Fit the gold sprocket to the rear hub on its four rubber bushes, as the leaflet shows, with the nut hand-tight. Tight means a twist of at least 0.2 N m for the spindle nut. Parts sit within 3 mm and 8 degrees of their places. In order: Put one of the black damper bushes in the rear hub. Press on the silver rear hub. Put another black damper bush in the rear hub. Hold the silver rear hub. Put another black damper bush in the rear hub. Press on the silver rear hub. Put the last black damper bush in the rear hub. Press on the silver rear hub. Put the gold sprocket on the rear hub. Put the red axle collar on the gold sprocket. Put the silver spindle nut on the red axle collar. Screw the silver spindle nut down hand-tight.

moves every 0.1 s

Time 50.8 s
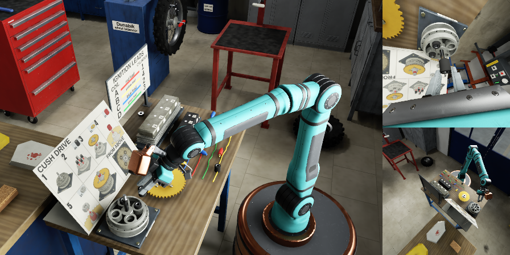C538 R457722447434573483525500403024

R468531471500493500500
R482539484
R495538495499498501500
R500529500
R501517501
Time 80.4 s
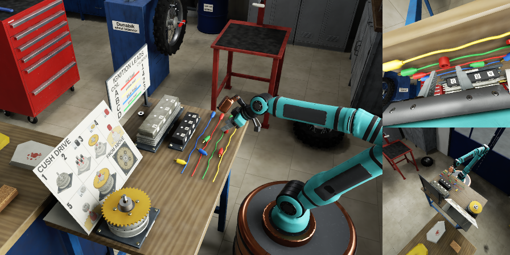C538 R539758580437573527461500408045

R500513501
R500508501
R501504501499500500500
hold
hold
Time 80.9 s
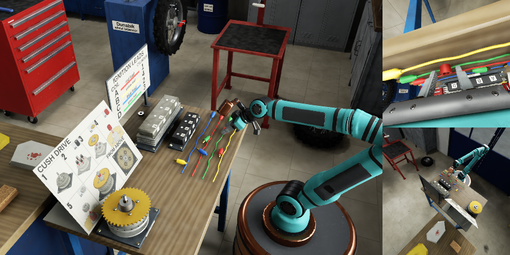C538 R539762580437573526461500408045

hold
R500500501500500500460
R500500501500500500460
R500500501500500500460
hold
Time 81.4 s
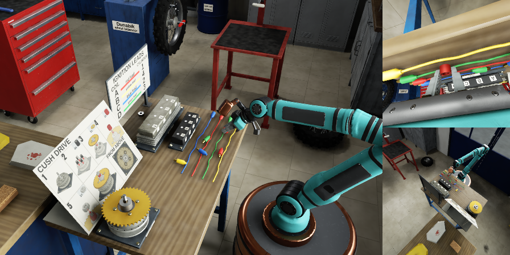C538 R539762580437573526461500408025

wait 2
R498490497500499500500
R494480492500498500500
R486469481500495500500
R478465471500494500500
R470464461500492500500
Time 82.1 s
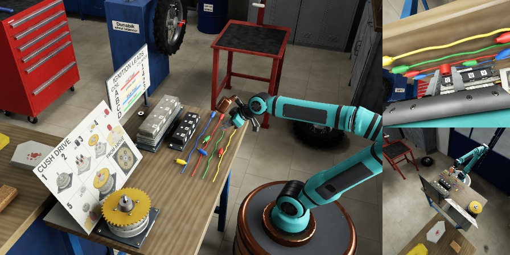C538 R535753574437574524465500406025

R465465455499492501500
R463468450499491501500
R462471448499491501500
R461473447499491500500
R460475447499491500500
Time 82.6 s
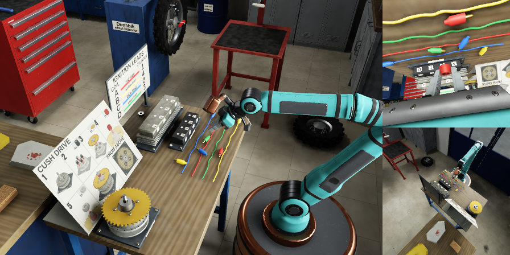C538 R520740553434573517476501403025

R459476447499491500500
R459478446499491501500
R460479445499491501500
R460480445499491501500
R460480445499491500500
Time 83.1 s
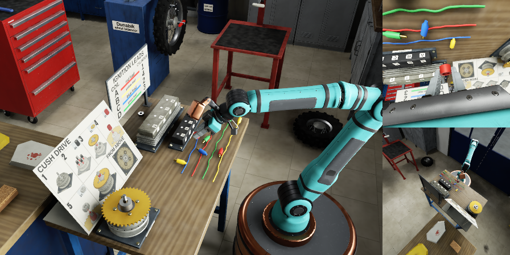C538 R502730530432573508488500401025

R459482445499491500500
R459483445499491500500
R459484445499491501500
R460484445499491501500
R460485444499491500500
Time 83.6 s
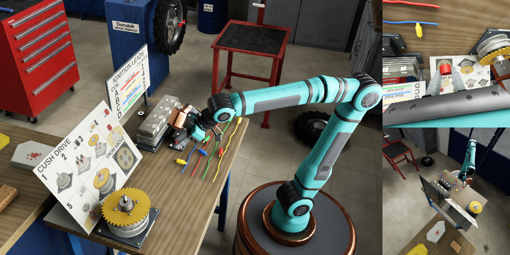C538 R485723506432573499501500400025

R460486444500491500500
R459487444500491500500
R459489444499491501500
R460490444499491501500
R460492444499491501500
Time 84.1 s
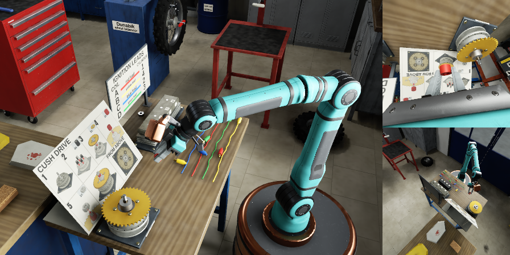C538 R467718481433573491514500401025

R460493444500491500500
R459496444500491500500
R460500444499491500500
R463506449499492501500
R468512456499493501500
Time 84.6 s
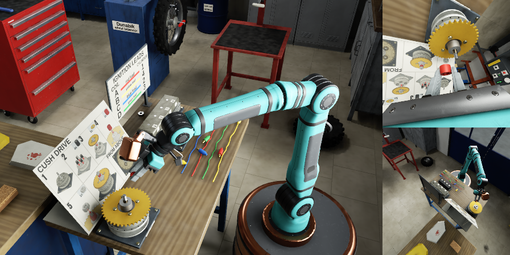C538 R450717457435574482526500404025

R478516469499494501500
R487517482
R496511493
R499504498500499500500
hold
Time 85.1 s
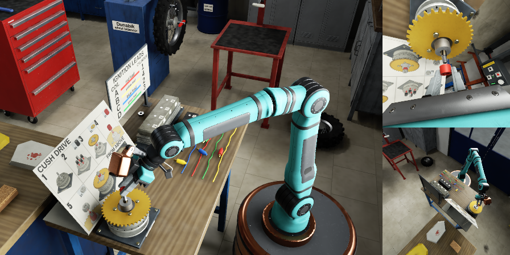C538 R444723448435573478532500405025

hold
R501499500
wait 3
R502498500
hold
hold
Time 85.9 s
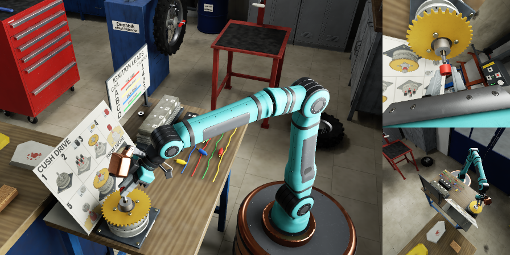C538 R444723448436573478532500405025

hold
hold
R501503500
R501507500
R501511500
R501512500
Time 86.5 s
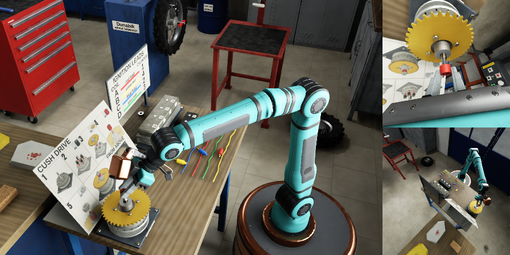C538 R444726448436573478532500405025

R501512501
R501512501
R501512501
R501512500
R501511500
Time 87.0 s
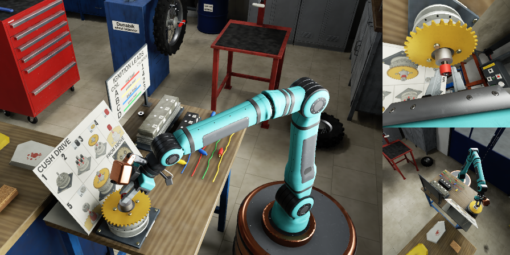C538 R444731448435573478532500405025

R501510500
R501506501
R501502501
hold
hold
R501501501500500500514
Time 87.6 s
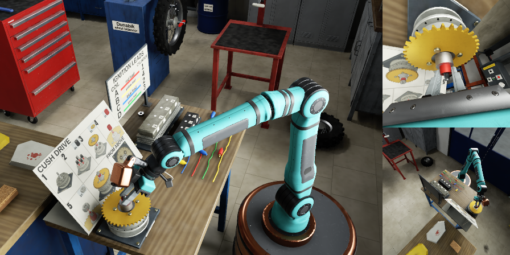C538 R444733448435573478532500405025

hold
hold
hold
R502493500
R501484500
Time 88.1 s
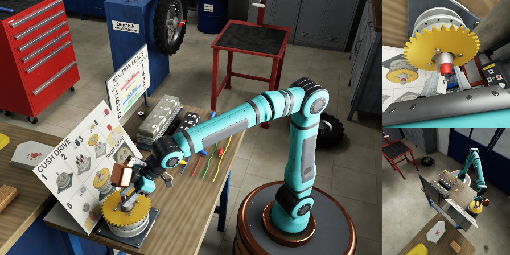C538 R444733448435573478532500405039

R502471501
R504458502500501499500
R509449504501502497500
R516444507502503495500
R523443511503504492500
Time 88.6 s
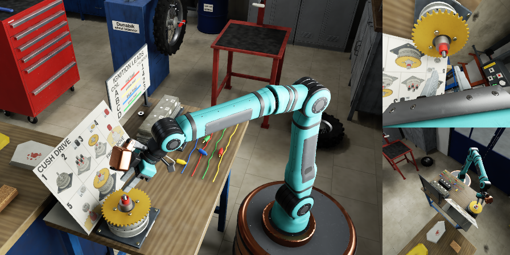C538 R447715450438576481530500404039

R530444514503505490500
R535447517503506488508
R540451519503507487500
R543454520503508485500
R546457521503508484500
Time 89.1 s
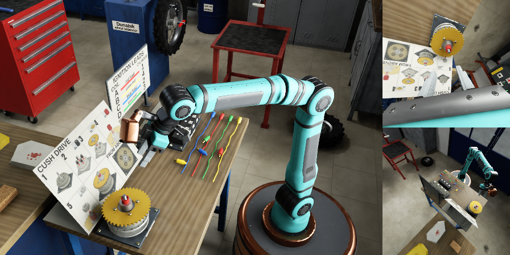C538 R463693457452587490520500402047

R547459522503508483500
R549460523503508482500
R551461523502509482500
R552463523502509481500
R551466522502509482500
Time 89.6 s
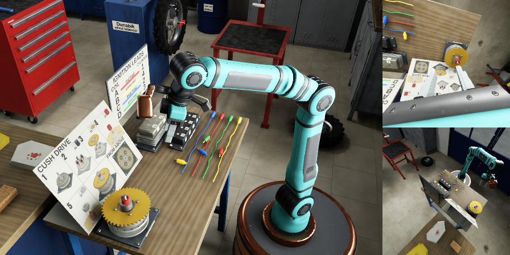C538 R484676467475597497508499400047

R548469521501508483500
R540475517501507486500
R530481513500505489500
R519488508500503492500
R510494504
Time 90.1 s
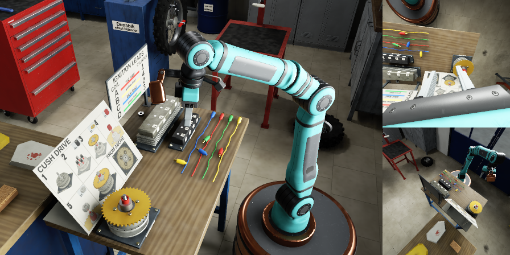C538 R498667473492600499499499400047

hold
hold
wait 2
B497497501
B490492504
B482486507
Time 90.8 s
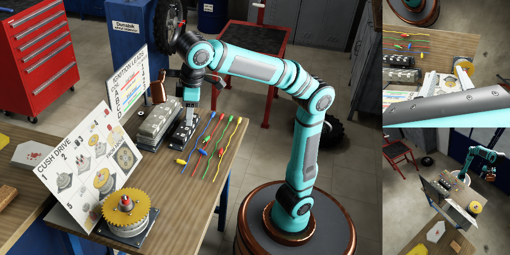C538 R499667474493600500499500400047

B475480510
B469474512
B464468515
B458464517
B453460519
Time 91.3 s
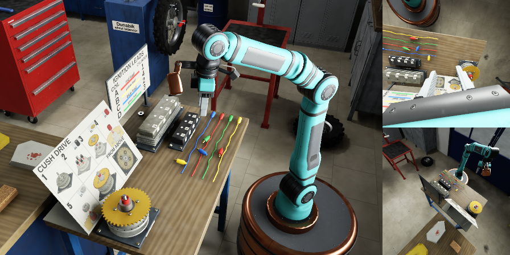C538 R511667488493600499504500400047

B449457521
B447454522
B445452522
R500499501 B444452522
B444452523
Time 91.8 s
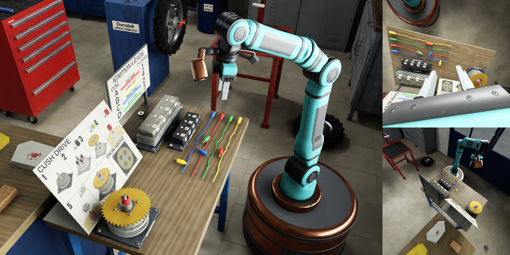C538 R529667512493600499512500401047

B446453523
B448454522
B450457520
B453460518
B458465517
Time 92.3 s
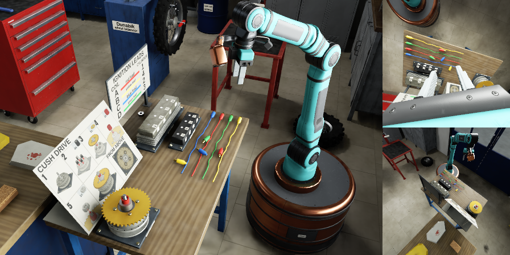C538 R542667534493600498519499402047

B464470515
B471475512
B477480509
B484486507
B491493504
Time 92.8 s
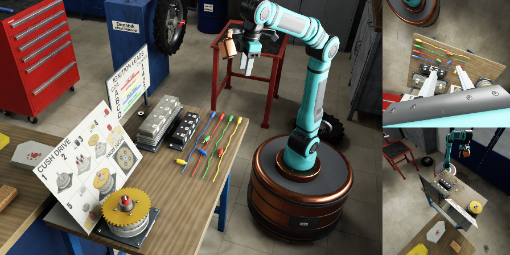C538 R551667550494600498523499403047

B497496501
B501495501
B503490502
B505485504
B506479505
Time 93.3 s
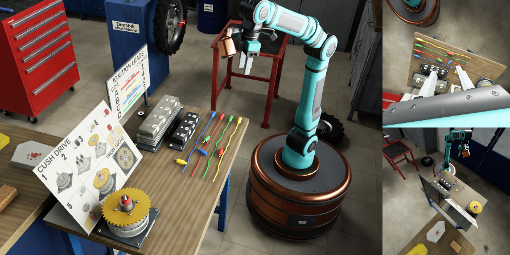C538 R549667552493600498524500403047

B507473507
B509468508
B511463509
B512459510
B513454512
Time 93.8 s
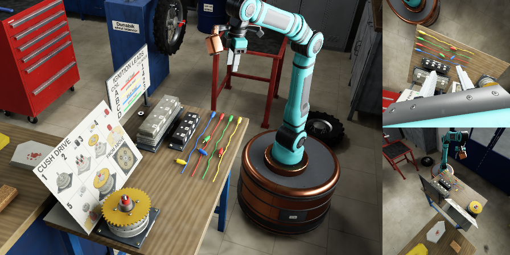C538 R537667558494600498527500404047

B514449513
B515445513
B516442514
B518438515
B519435516
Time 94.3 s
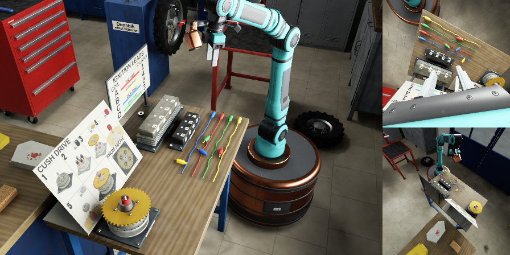C538 R517667568494600497532500405047

B519432517
B520430518
B521428518
B521427518
B521425518
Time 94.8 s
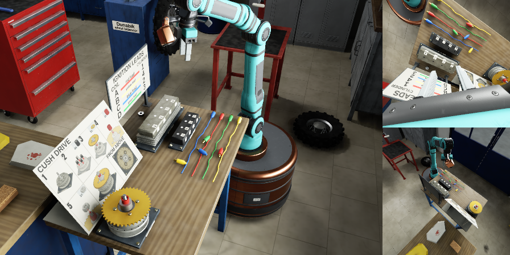C538 R491667579494600497537500407047

B522424519
B522424519
B522425519
B522425519
B521425518
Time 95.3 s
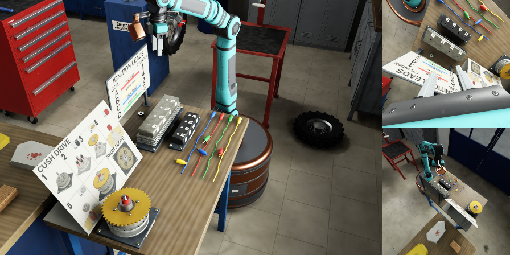C538 R462667589494600497544500410047

B521426518
B520429518
B520431517
B519433516
B519436516
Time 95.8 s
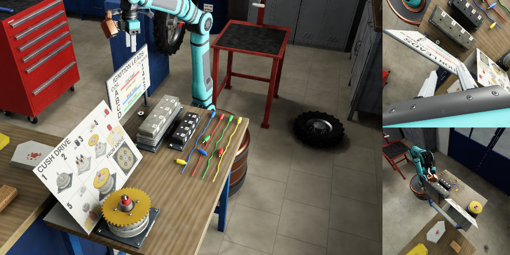C538 R433667596494600496549499413047

B518439516
B516443514
B515446513
B514450512
B513455512
